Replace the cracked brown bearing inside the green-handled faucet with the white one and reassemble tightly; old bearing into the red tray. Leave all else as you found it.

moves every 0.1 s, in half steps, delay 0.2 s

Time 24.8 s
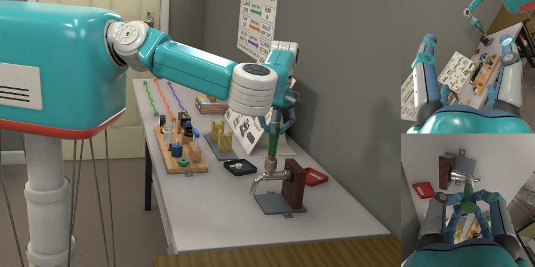C521 R557611543500600500401500514023t500482623i519500622m500519622r482500623e530563476 L382568655590507457457504410126t500573623i573500623m500427623r427500623e308600620

R499496497501398498500
R499496497501398498500
R499496497499396497500
R499496497499396497500
R499496497501396498500
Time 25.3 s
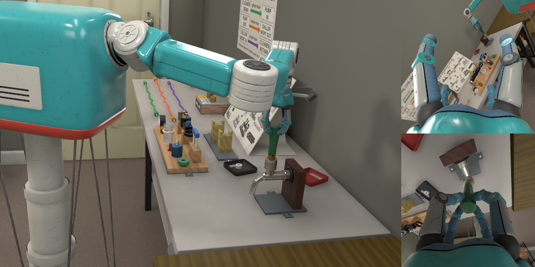C521 R557611543500600500431500427023t500482623i519500622m500519622r482500623e530561476 L382568655590507457457504410126t500573623i573500623m500427623r427500623e308600620

R501496498500398500500
R501496498498398499500
R501496498499398497500
R501496498501398498500e499490497
R501496498501398498500
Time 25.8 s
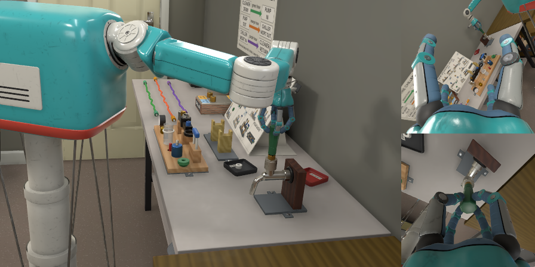C521 R557611543500600499520499402023t500482623i519500622m500519622r482500623e530559477 L382568655590507457457504410126t500573623i573500623m500427623r427500623e308600620

R501496498501398498500
R501496498501398498500
R501496498501396498500
R501496498501398498500
R501496498499398497500
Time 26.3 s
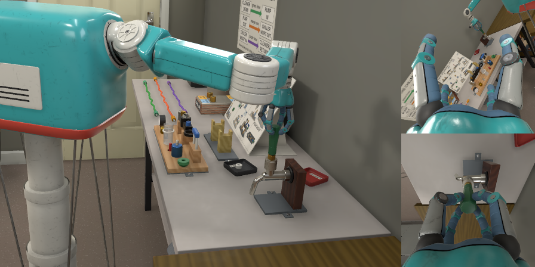C521 R557611543500600500595500470023t500482623i519500622m500519622r482500622e530557476 L382568655590507457457504410126t500573623i573500623m500427623r427500623e308600620

R501496498498398499500
R501496498500398500500
R500496500500398500500
R500496500501402498500e499490497
R500496500501414498500
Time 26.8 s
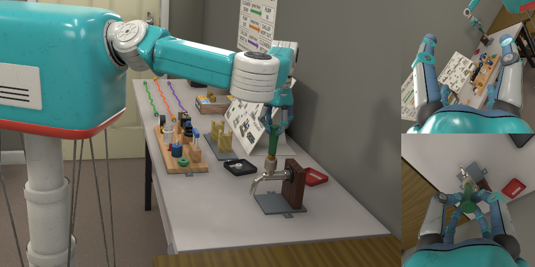C521 R557610543500600500585500553023t500482623i519500622m500519622r482500622e530556476 L382568655590507457457504410126t500573623i573500623m500427623r427500623e308600620

R500496500500432500500
R500496500500462500500
hold
hold
hold
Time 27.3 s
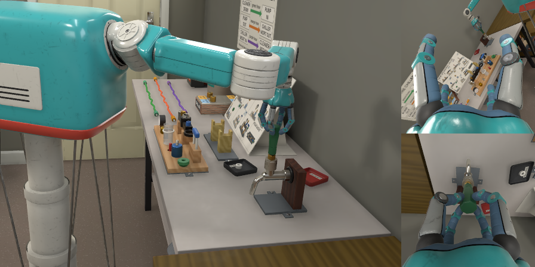C521 R557610543500600500549500587023t500482623i519500622m500519622r482500622e530555476 L382568655590507457457504410126t500573623i573500623m500427623r427500623e308600620

hold
hold
R500494500
hold
hold
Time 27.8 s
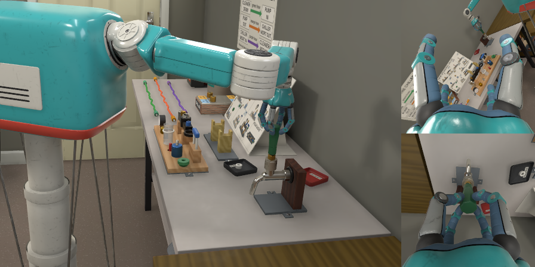C521 R557610543500600500549500587023t500482623i519500622m500519623r482500622e530555476 L382568655590507457457504410126t500573623i573500623m500427623r427500623e308600620

Rt500511494i484500492m500484492r516500492
Rt500501500i499500500m500499500r501500500
Rt500499500i501500500m500501500r499500500
R500496500500504500500t500498500i502500500m500502500r498500500
R500496500500524500500t500497499i503500499m500503499r497500499
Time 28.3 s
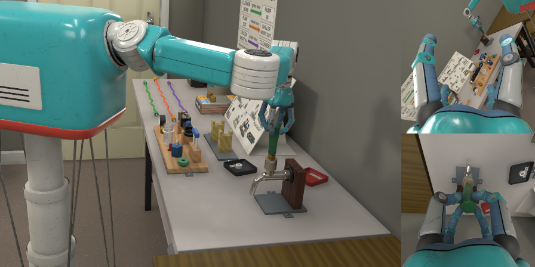C521 R557610543500600500549500587027t500480623i521500623m500520623r480500623e530555476 L382568655590507457457504410126t500573623i573500623m500427623r427500623e308600620

R500498500500550500500t500497499m500503499r497500499
R498498499500578500500i502500500m500503500
R498498499501594503500t500499500i501500500
R499498497501600503500r498500501
R499498497502602501500t500499501i501500501
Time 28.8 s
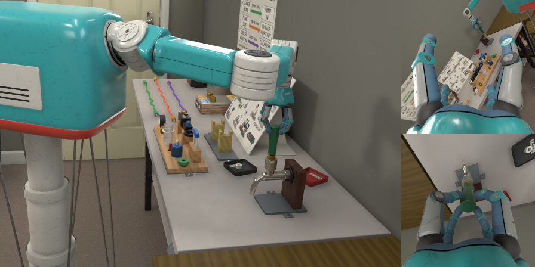C521 R557610543500600500587500549034t500476622i523500622m500524623r477500622e530556476 L382568655590507457457504410126t500573623i573500623m500427623r427500623e308600620

R498498499500602500500i502500501m500501501
R498498499499602502500t500499500r499500500e502498504
R500498500501602503500t500499500m500501500
R501498498502602501500
R501498498500602500500
